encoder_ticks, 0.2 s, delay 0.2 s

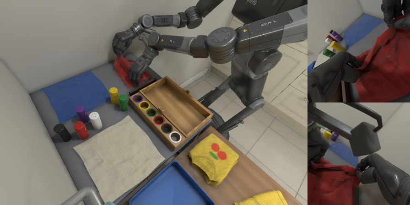R joints 18 25 -11 80 57 -33 -33, 588 -253 84, 44 19 -88, 81 34 48, 0, tips 15 49 120, 22 59 125, 4 57 124, -12 54 122, -28 56 109. L joints 58 -18 -94 38 24 -69 98, 530 -117 14, 3 -2 -100, -93 -37 -2, 2, tips 16 -42 121, 21 -58 124, 4 -60 124, -13 -58 122, -27 -60 109. Torso joints 399. Base. Camera 675 500 608, -25 -57 -78, -95 30 8
2250,2334,1921,2961,2697,1674,1671,0,15,49,120,22,59,125,4,57,124,-12,54,122,-28,56,109,2706,1843,980,2478,2325,1262,3167,2,16,-42,121,21,-58,124,4,-60,124,-13,-58,122,-27,-60,109,399,0,0,2048

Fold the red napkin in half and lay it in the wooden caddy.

2250,2334,1921,2961,2697,1675,1671,0,19,69,109,20,43,119,4,50,121,-12,54,122,-28,56,109,2707,1847,980,2486,2325,1259,3169,0,18,-64,111,20,-44,119,4,-52,122,-13,-56,122,-27,-58,109,399,0,0,2048
